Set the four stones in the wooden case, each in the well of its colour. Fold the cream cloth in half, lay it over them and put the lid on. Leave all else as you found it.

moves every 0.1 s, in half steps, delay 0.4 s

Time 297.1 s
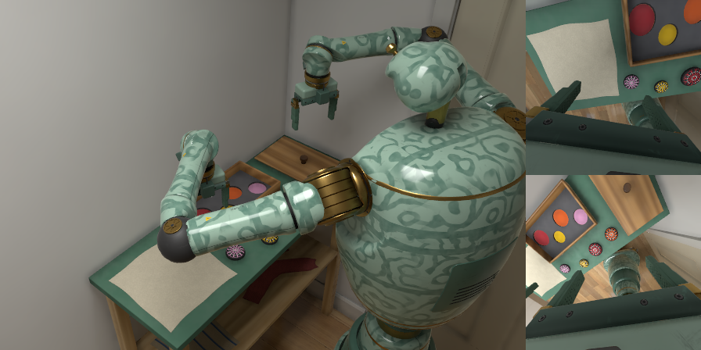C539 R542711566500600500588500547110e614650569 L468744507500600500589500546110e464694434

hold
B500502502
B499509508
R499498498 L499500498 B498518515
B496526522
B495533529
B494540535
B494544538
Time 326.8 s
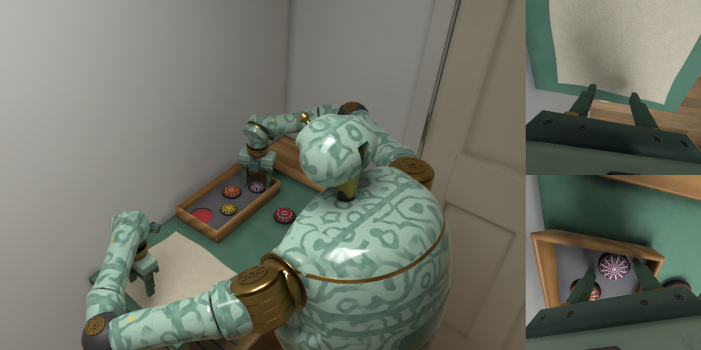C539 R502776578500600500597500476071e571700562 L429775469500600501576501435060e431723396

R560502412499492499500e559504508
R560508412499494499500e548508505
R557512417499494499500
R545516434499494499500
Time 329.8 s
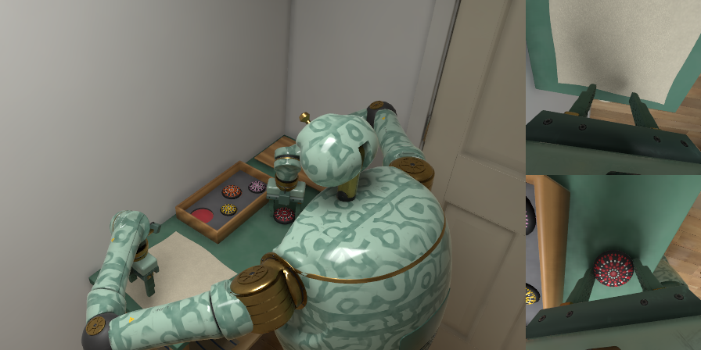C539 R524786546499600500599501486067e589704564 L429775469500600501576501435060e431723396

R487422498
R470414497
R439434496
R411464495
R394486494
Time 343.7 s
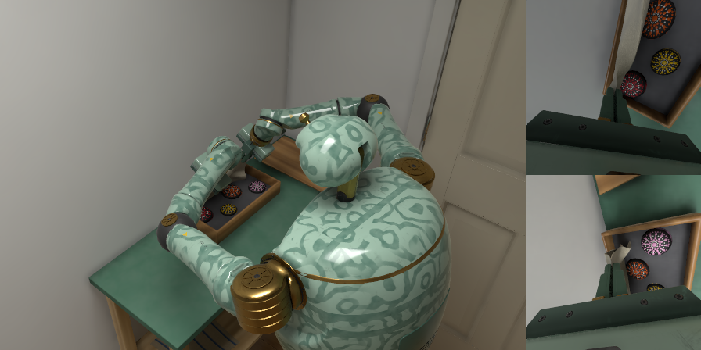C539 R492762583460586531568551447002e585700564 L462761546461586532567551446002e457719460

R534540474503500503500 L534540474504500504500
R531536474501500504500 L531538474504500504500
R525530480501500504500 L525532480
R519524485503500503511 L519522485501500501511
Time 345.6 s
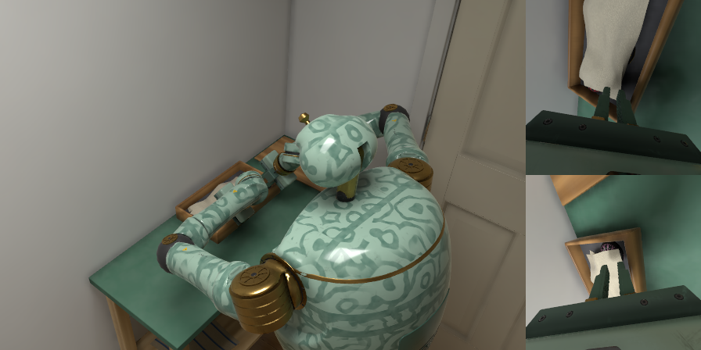C539 R509769570456583535564556448029e601705564 L478771533457582536564557448013e456728456

R556494584475526482513 L454484459480500475505
R556496584475526482500 L442492458478500474500
R556494584477526481500 L442492458480500475503
R556496584478526482500 L444490460480500475500
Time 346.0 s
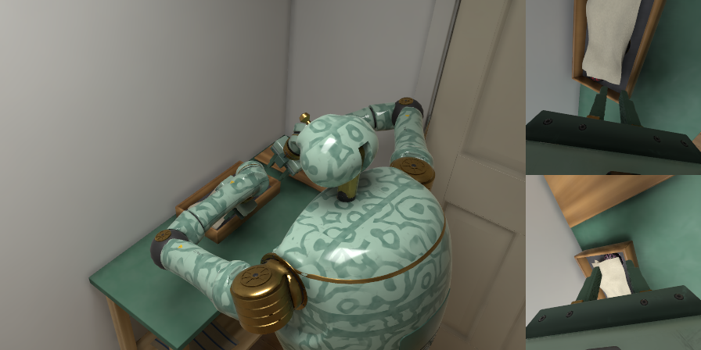C539 R521764581470591528560541431056e608699563 L476763525466590528570544443027e452723453

R556502581478524482500 L442490458480500475500
R552516577477524484500 L444490460480500475500
R548528573478524485503 L446492460481500477500e481490474
R537536555484520485500 L457492469485500481500e487492482
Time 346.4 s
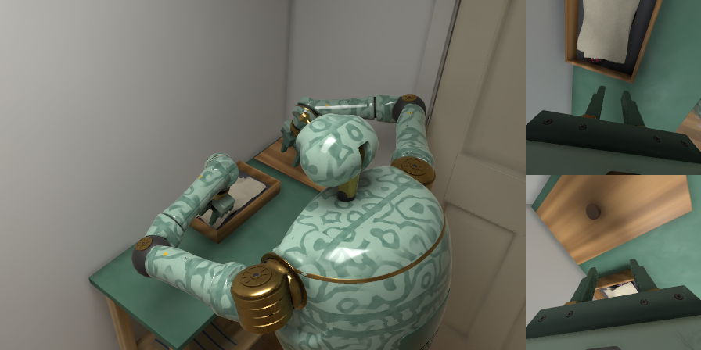C539 R531763596484597517551523417057e607697563 L465762518481597516575525439030e444721445

R527534535489514488500 L470494476488500487500e490492490
R514520515495508494500 L484496485493498493500
hold
hold
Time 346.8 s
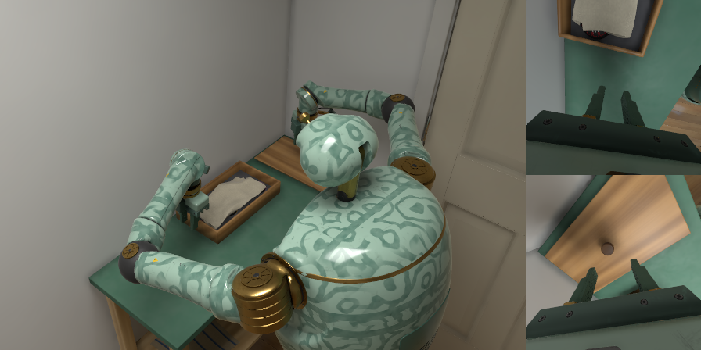C539 R541768611497600503539504408060e598699564 L454760511497600503577504436030e439718439

R500500500
hold
hold
hold
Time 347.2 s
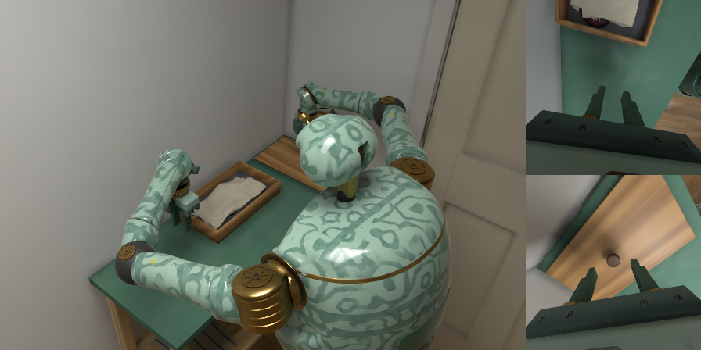C539 R543771613499600500535500406060e595700565 L452759509500600500578500437030e438717438

R501516499500500500492
R503534497500500500490
R503544497
R501542499
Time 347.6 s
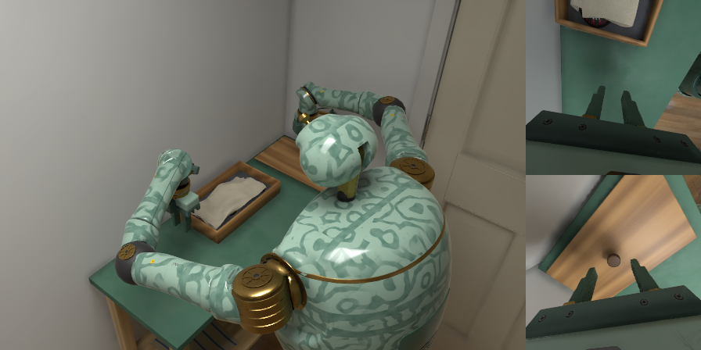C539 R543771613499600500535501406060e595700565 L452760509500600500578500437030e438717438

R500536500
R500524500 L500498500
R500510500
R501502499
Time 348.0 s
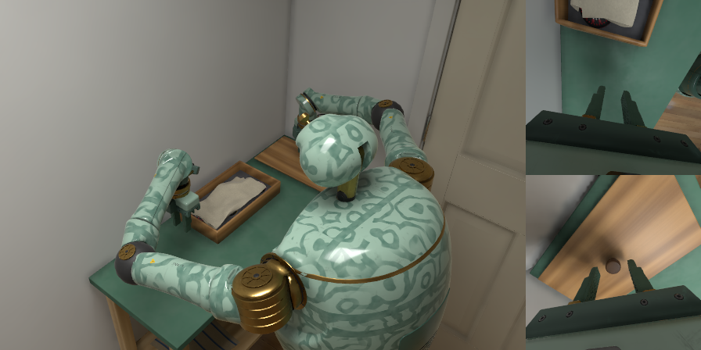C539 R543779613499600500535500406050e594704564 L452760509500600500578500437030e438717438

R501500499
R501500499500500500462
hold
hold
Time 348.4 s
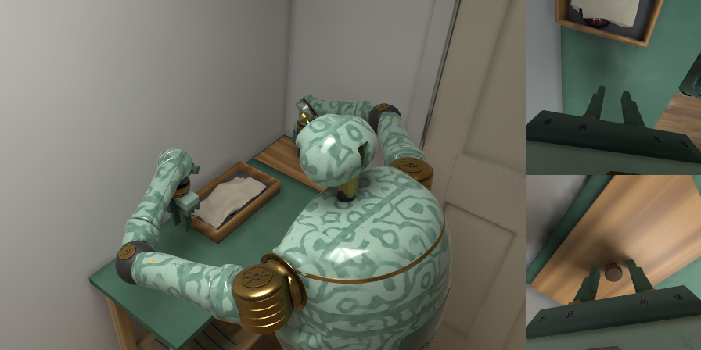C539 R543783613499600500535500406050e593706564 L452759509500600500578500437030e439717438

hold
hold
hold
R506474492
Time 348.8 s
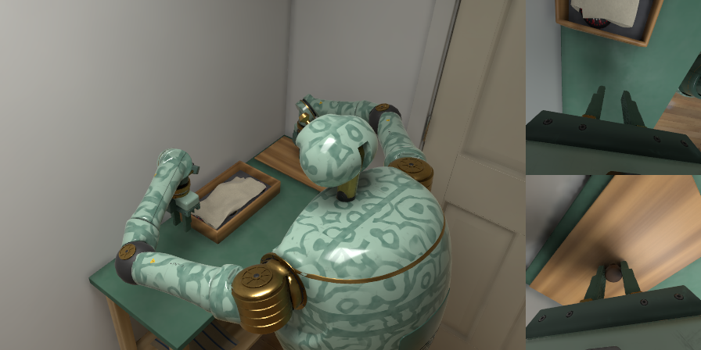C539 R543783613499600500535500406027e593706564 L452760509500600500578500437030e439717438

R509448483500496500500
R504426469500484500500
R493420454500470500500
R482432446500464500500
R477454445500462500500
R470476444500460500500
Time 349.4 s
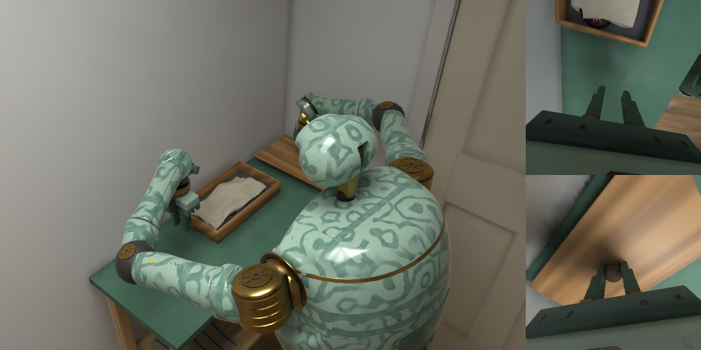C539 R544775610500600500540500408027e598702564 L452759509500600500578500437030e439717438

R464488443500460500500
R457494442499460499500
R453496440499462499500
R449496441500462500500e469490502
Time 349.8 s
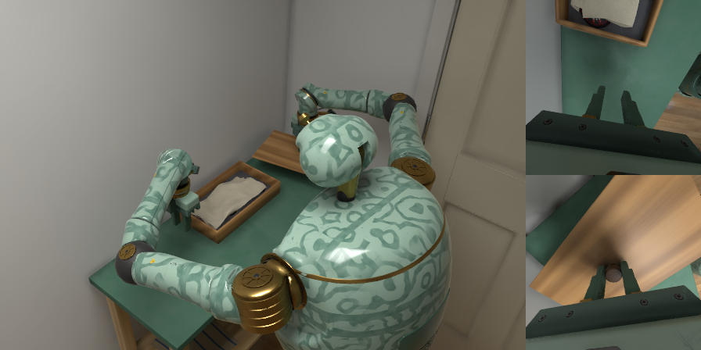C539 R539765599499600501563501422027e602696564 L452760509500600500578500437030e439717438

R446496444500462503500e463490501
R443494444499462501500
R441496445500462500500
R438498445500462500500
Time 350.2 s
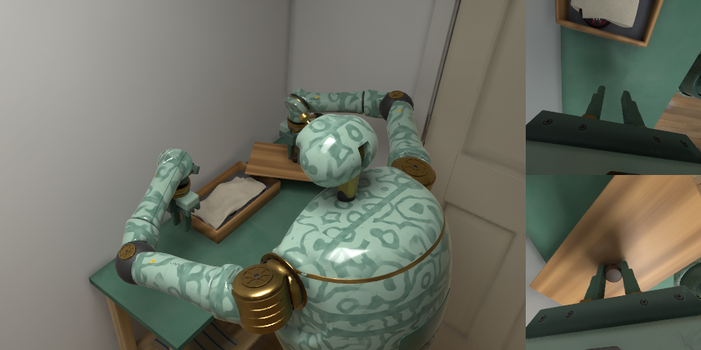C539 R529765587500600500582500443027e597695564 L452760509500600500578500437030e439717438

R437496449500462500500
R435496454500462500500
R435496456500462500500
R435496459500462500500
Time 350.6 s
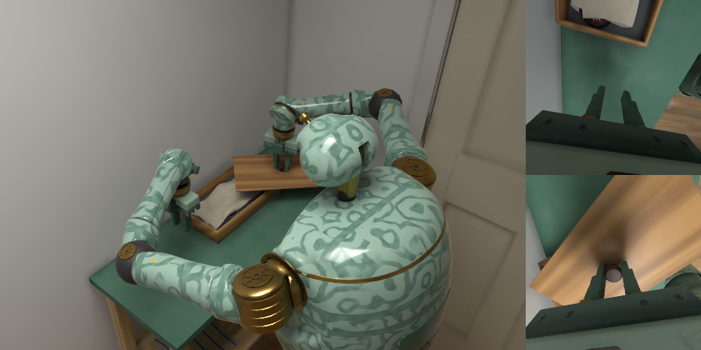C539 R517765576500600500595500468027e587694564 L452760509500600500578500437030e439717438

R435496462501462501500
R436498469501462501500
R437500473499462501500
R440504479499462501500
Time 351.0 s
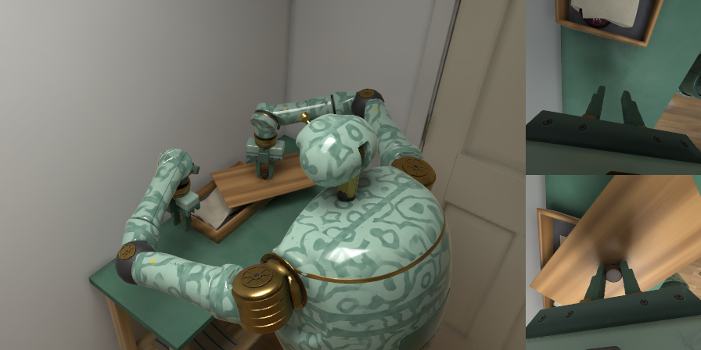C539 R505765568500600500600500493027e574694562 L452760509500600500578500437030e439717438

R444506484501464501500
R448506491501476501500
R455504498501490501500
R473500500
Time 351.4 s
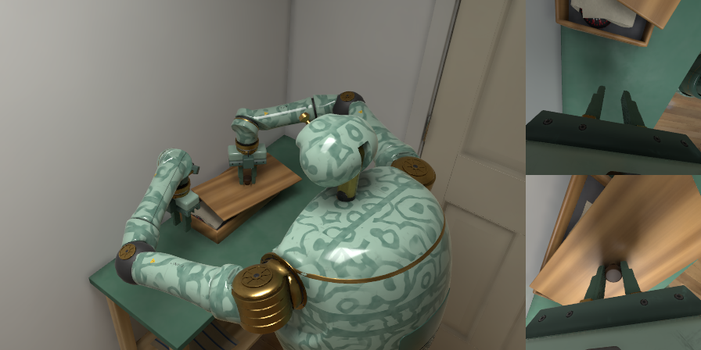C539 R491766562500600499598500521027e561694558 L452760509500600500578500437030e439717438

R492498500
hold
R501496499
hold
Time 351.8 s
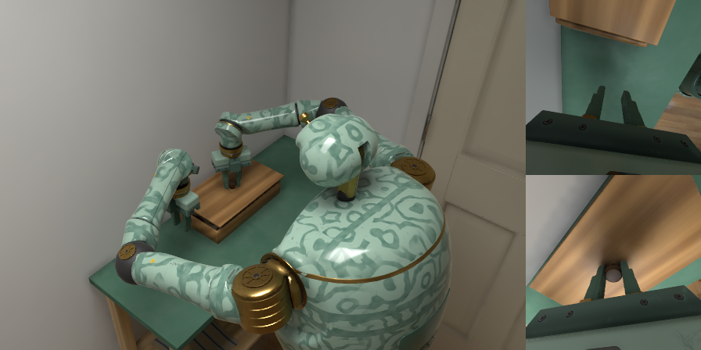C539 R481768561500600500594500535027e551696553 L452760509500600500578500437030e439717438

R500498500
R500500500497500500500
R501508499
R501514499500500500500
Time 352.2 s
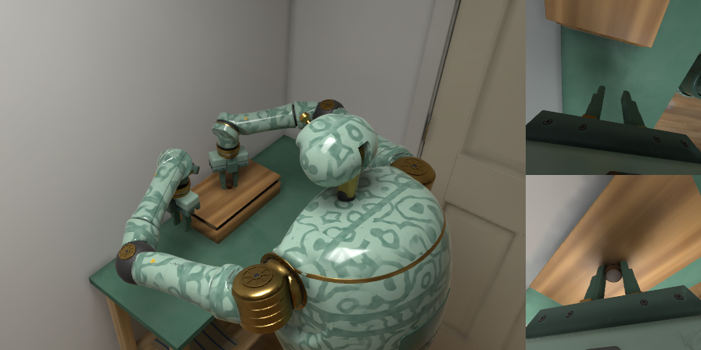C539 R481768561500600500594501535027e551696553 L452760509500600500578500437030e439717438

R501514499
R501510499
R501508499
R501506499
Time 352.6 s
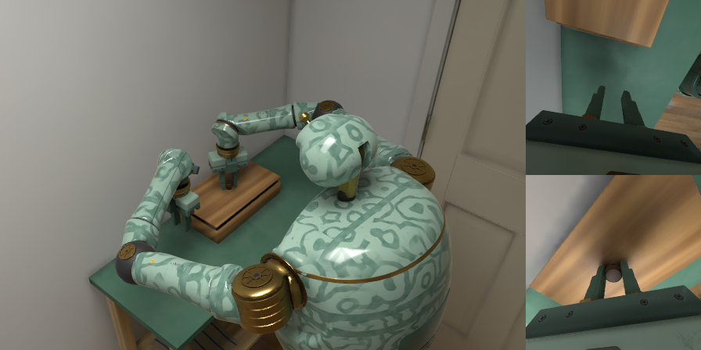C539 R480770561500600499594501535027e551698553 L452760509500600500578500437030e439717438

R501502499
hold
hold
R501496499
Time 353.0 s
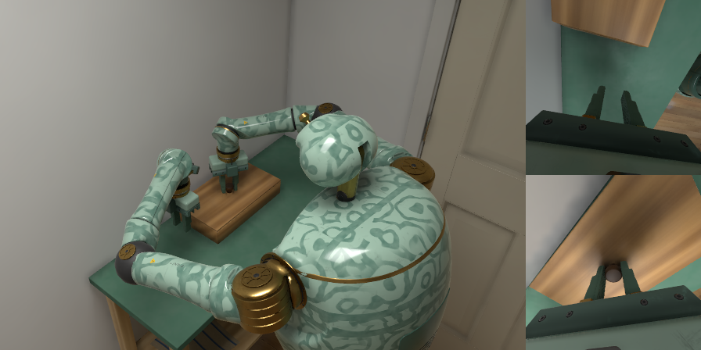C539 R481772561500600499594500535027e551699553 L452760509500600500578500437030e439717438

hold
hold
R500496500
R500498500500500500518
hold
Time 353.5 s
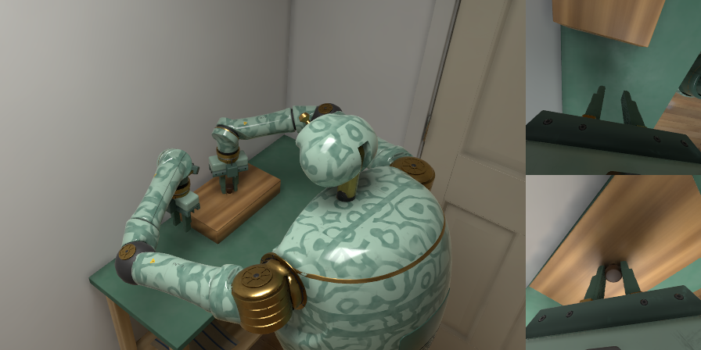C539 R481772561500600499594500535027e551699553 L452760509500600500578500437030e439717438

hold
hold
R501492499500500500511
R501476499
R504452496500500500514
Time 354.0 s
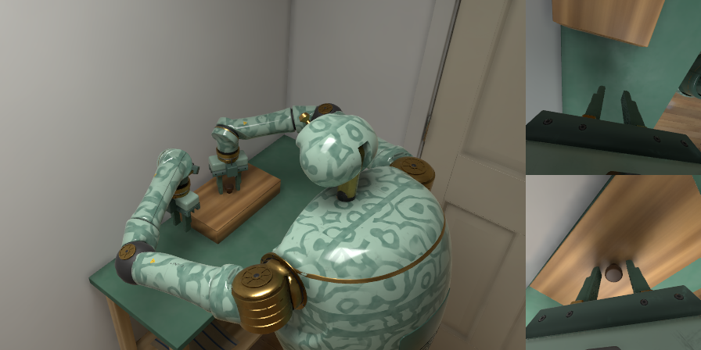C539 R480772561500600499594500535045e551699553 L452759509500600500578500437030e439717438

R512428489
R524416478
R540424466
R550444459
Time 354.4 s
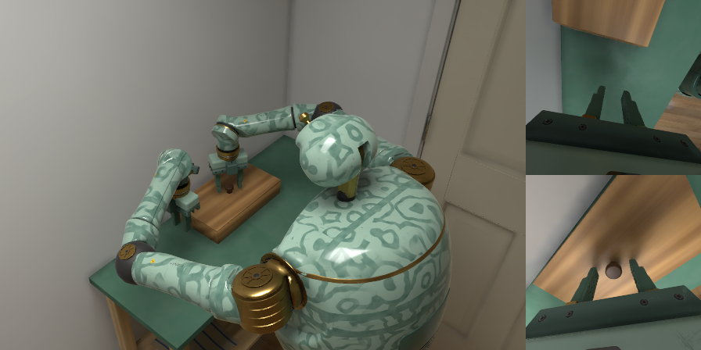C539 R481767561500600499594500535070e551696553 L452760509500600500578500437030e439717438

R547466462
R535482473
R518492487
hold
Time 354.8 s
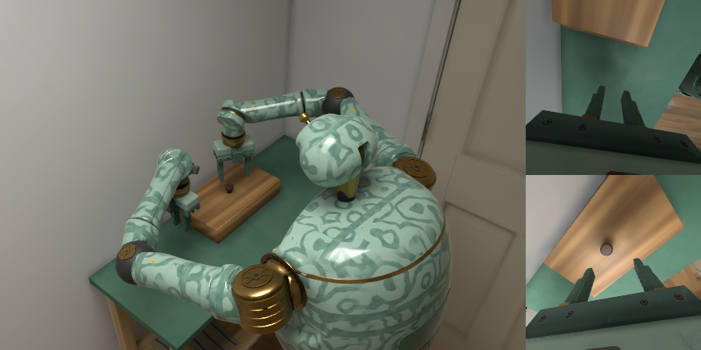C539 R489752554499600499594501535070e560686556 L452760509500600500578500437030e439717438

hold
hold
hold
hold
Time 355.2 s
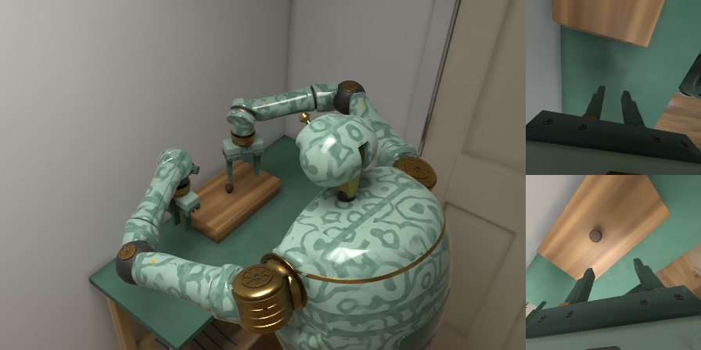C539 R492750551500600499594501535070e564684558 L452760509500600500578500437030e439717438

R501500499
hold
hold
hold
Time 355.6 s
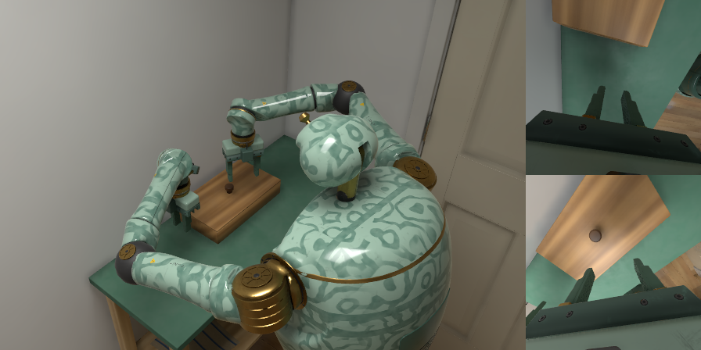C539 R492750551500600499594500535070e564684558 L452760509500600500578500437030e439717438

hold
hold
hold
hold
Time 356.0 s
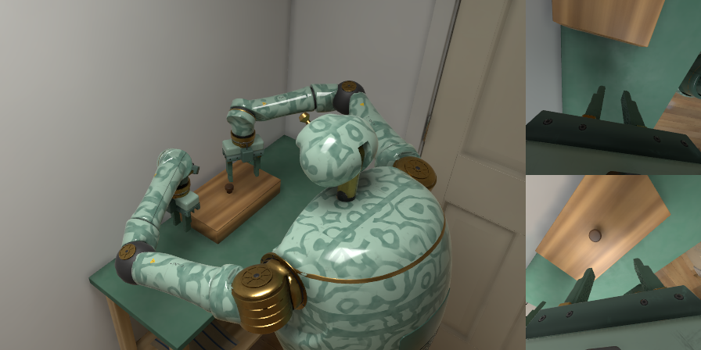C539 R492750551500600499594500535070e564684558 L452760509500600500578500437030e439717438

done
